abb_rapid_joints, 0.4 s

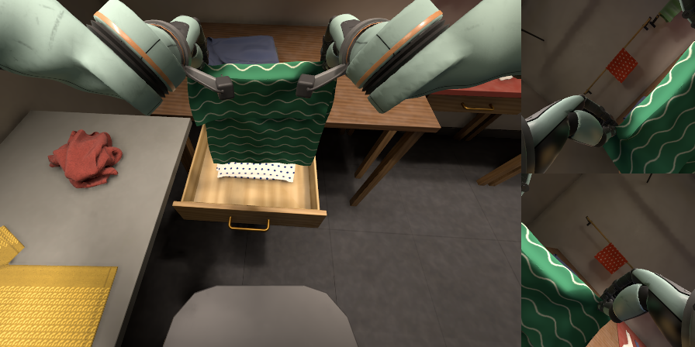R joints 128 66 -103 133 69 -91 136, 515 -115 1103, 50 0 -87, 87 0 50, 0, tips 14 36 102, 17 47 105, 6 45 104. L joints 134 62 -108 132 68 -88 139, 513 102 1101, 50 0 -87, -87 1 -50, 0, tips 12 -40 101, 19 -47 105, 4 -46 104. Torso joints 213. Base. Head 0 49. Camera 153 0 1321, 53 0 -85, 0 -100 0
T_ROB_R: MoveAbsJ [128.2,65.8,-102.7,133.2,68.6,-90.8,135.8], vmax, fine, tool0;
T_ROB_R: g_MoveTo 0.0;
T_ROB_R: Set_thumb [14.2,36.1,102.5];
T_ROB_R: Set_index [17.2,47.4,105.0];
T_ROB_R: Set_middle [5.9,44.8,104.3];
T_ROB_L: MoveAbsJ [133.6,62.4,-108.4,132.4,68.4,-87.8,138.7], vmax, fine, tool0;
T_ROB_L: g_MoveTo 0.0;
T_ROB_L: Set_thumb [12.5,-40.3,101.4];
T_ROB_L: Set_index [18.9,-46.6,105.4];
T_ROB_L: Set_middle [3.7,-45.6,104.2];
Set_torso [213.1];
Set_base [0.0,0.0,0.0];
Set_head [-0.1,48.6];

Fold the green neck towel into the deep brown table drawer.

T_ROB_R: MoveAbsJ [127.8,65.6,-102.8,133.3,68.3,-91.1,136.3], vmax, fine, tool0;
T_ROB_R: Set_thumb [17.9,64.8,85.2];
T_ROB_R: Set_index [16.5,24.1,92.6];
T_ROB_R: Set_middle [4.2,35.7,99.1];
T_ROB_L: MoveAbsJ [133.2,62.3,-108.5,132.5,68.0,-88.0,139.0], vmax, fine, tool0;
T_ROB_L: Set_thumb [17.1,-66.0,85.0];
T_ROB_L: Set_index [15.8,-23.4,93.1];
T_ROB_L: Set_middle [4.2,-35.7,99.2];
Set_base [0.0,0.1,0.0];
